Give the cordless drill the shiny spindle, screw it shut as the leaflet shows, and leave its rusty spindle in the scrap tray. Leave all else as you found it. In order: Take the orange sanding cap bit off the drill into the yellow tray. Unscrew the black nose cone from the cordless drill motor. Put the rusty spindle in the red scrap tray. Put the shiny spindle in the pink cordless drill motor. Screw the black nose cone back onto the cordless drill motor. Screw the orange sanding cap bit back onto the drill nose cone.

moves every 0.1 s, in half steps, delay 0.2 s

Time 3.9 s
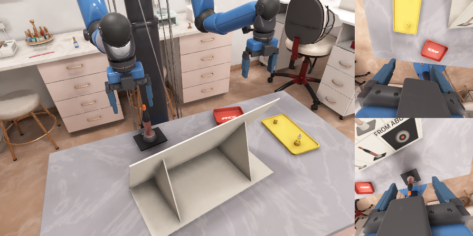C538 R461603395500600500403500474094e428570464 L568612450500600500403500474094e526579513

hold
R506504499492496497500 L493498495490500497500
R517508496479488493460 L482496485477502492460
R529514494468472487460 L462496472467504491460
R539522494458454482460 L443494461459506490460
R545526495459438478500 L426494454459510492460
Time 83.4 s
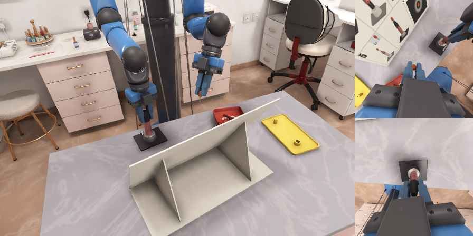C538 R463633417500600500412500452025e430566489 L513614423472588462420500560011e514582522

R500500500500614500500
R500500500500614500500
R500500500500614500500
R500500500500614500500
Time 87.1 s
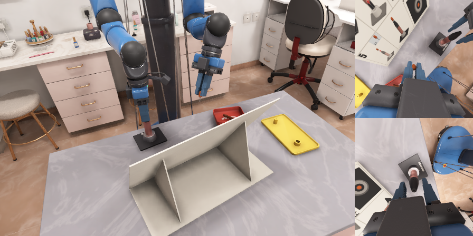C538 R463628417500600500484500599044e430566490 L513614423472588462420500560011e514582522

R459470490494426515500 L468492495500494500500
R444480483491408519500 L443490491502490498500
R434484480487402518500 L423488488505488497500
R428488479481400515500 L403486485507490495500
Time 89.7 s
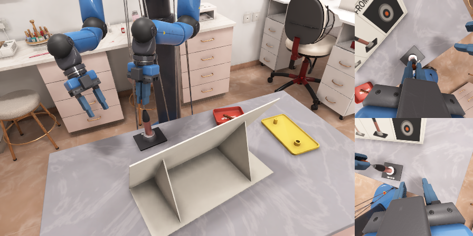C538 R428616408535588467432500427044e408577506 L463615417486595473411500546011e506580501

L498508502
L500508500
L500508500
L500508500
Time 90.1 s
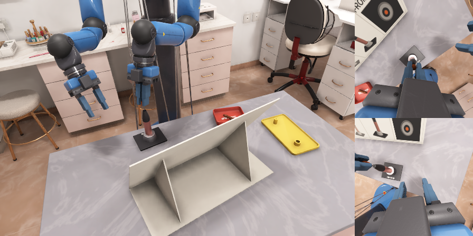C538 R428616408535588467432500427044e408577506 L463616417486595473411500545011e506580502

hold
hold
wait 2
L500506502
L500512502
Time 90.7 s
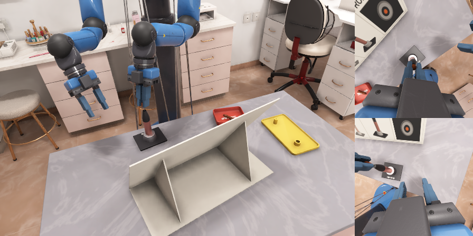C538 R428616408535588467432500427044e408577506 L463617417486595473411500545011e506580502

L500516500
L500516500
L500516500
L500518500
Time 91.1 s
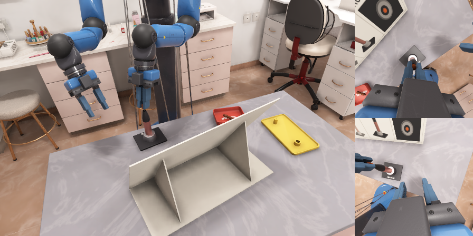C538 R428616408535588467432500427044e408577506 L463619417486595473411500545011e506580502

L500514500
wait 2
L500508500
L500502500
L500500500
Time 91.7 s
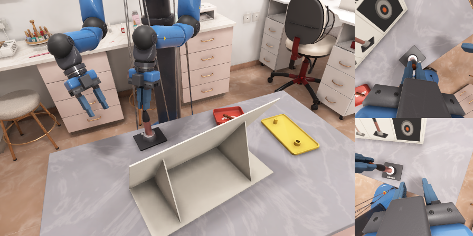C538 R428616408535588467432500427044e408577506 L463620417486595472411500545011e506580503

L500496500
hold
hold
hold
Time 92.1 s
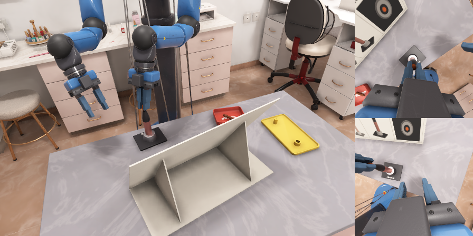C538 R428616408535588467432500427044e408577506 L463620417486595473411500545011e506580502

L500498502
L500500502500500500529
hold
hold
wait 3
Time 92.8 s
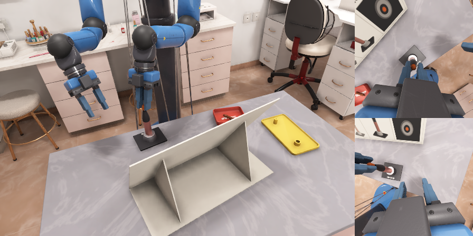C538 R428616408535588467432500427044e408577506 L463620417486595473411500545027e506580502

L500496500
L500484500
L502470502
L506456511
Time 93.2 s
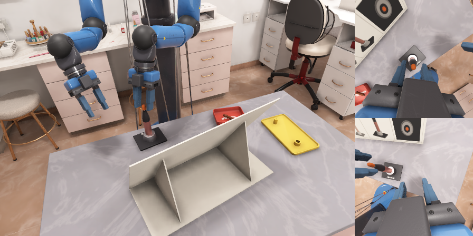C538 R428616408535588467432500427044e408577506 L463620417486595473411500545040e506580502

L513446524
L520446541
L526452553
L527460551
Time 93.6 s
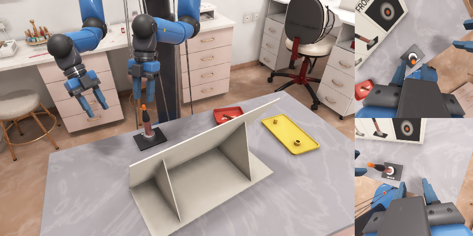C538 R428616408535588467432500427044e408577506 L464613419486595473411500545040e507581503

L522470542
L514480530
L509488520
L505494509
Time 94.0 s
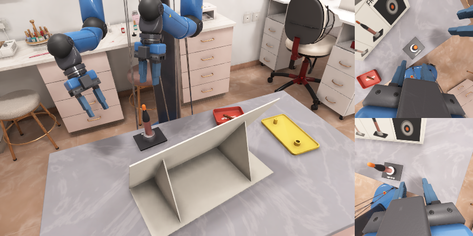C538 R428616408535588467432500427044e408577506 L470602430486595473411500545040e510582510

hold
hold
hold
hold
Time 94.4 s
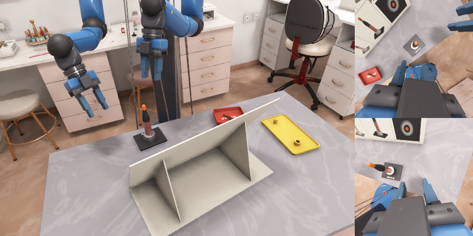C538 R428616408535588467432500427044e408577506 L471600432486595473411500545040e511582511

hold
hold
hold
hold
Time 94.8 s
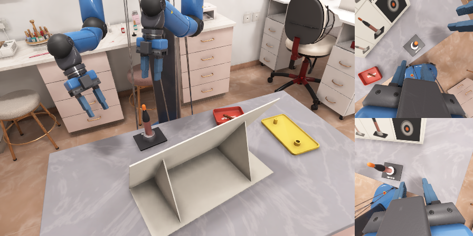C538 R428616408535588467432500427044e408577506 L471600432486595473411500545040e511582511

hold
hold
hold
hold
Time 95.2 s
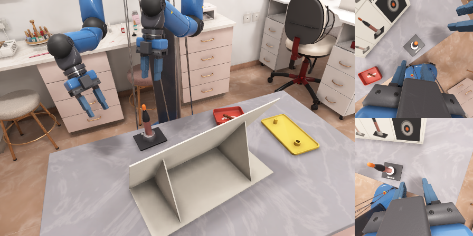C538 R428616408535588467432500427044e408577506 L471600432486595473411500545040e511582511

done
